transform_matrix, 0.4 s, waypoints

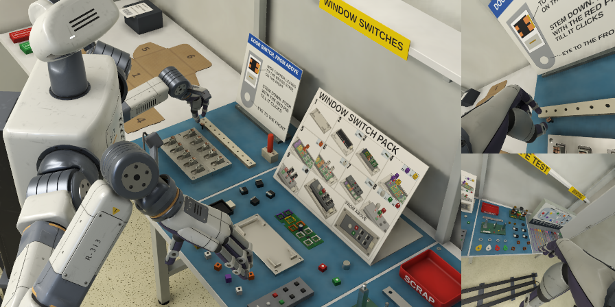R 350 -394 546, 0 0 -100, 100 0 0, 96, tips 15 -12 123, 21 106 124, 4 106 125, -13 107 122, -28 104 102. L 241 676 49, 3 5 -100, -46 -89 -6, 9, tips 15 -30 125, 15 -64 126, 7 -43 74, -9 -41 66, -21 -39 59. Base. Camera 423 -1174 1392, -4 78 -63, 100 5 0
right matrix: 0.000 1.000 0.000 0.350 1.000 0.000 0.000 -0.394 0.000 0.000 -1.000 0.546; gripper: 0.096; thumb: 0.015 -0.012 0.123; index: 0.021 0.106 0.124; middle: 0.004 0.106 0.125; ring: -0.013 0.107 0.122; little: -0.028 0.104 0.102
left matrix: 0.889 -0.458 0.033 0.241 -0.459 -0.887 0.048 0.676 0.007 -0.058 -0.998 0.049; gripper: 0.009; thumb: 0.015 -0.030 0.125; index: 0.015 -0.064 0.126; middle: 0.007 -0.043 0.074; ring: -0.009 -0.041 0.066; little: -0.021 -0.039 0.059
base: 0.000 0.000 0.000

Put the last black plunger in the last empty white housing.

right matrix: 0.000 1.000 0.000 0.350 1.000 0.000 0.000 -0.395 0.000 0.000 -1.000 0.546
left matrix: 0.888 -0.459 0.030 0.246 -0.460 -0.887 0.050 0.672 0.003 -0.058 -0.998 0.028; ring: -0.010 -0.041 0.065; little: -0.022 -0.039 0.059
